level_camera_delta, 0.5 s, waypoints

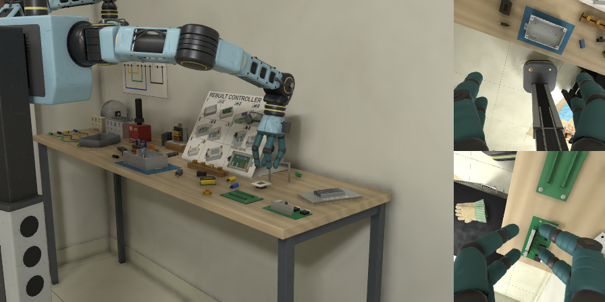R 108 331 1369, -15 98 -11, 53 17 83, 23, tips 19 -20 130, 19 20 129, -19 20 129, -19 -20 129. L -418 45 1865, 0 100 0, 85 0 -53, 112, tips 19 66 131, 19 -66 131, -19 -66 131, -19 66 131. Base. Camera 461, 0 21 98, 100 1 0

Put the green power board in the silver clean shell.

R543559453492533497510t500495502i500505502m500505502r500495502 L500500500500500500500
